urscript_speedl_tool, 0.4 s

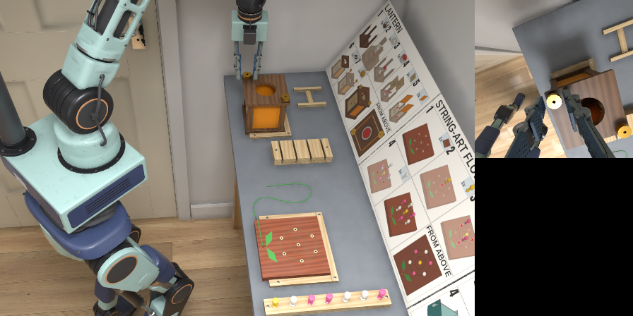R 56 909 1129, 1 100 0, 100 -1 1, 34. Base. Camera 1061, 2 75 66, 100 -3 0

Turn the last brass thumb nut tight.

speedl(in_tool([0.000, 0.000, -0.001, 0.00, -0.01, -2.19]), a=5)
rq_move(192)
set_base([0.000, 0.000, 0.000])
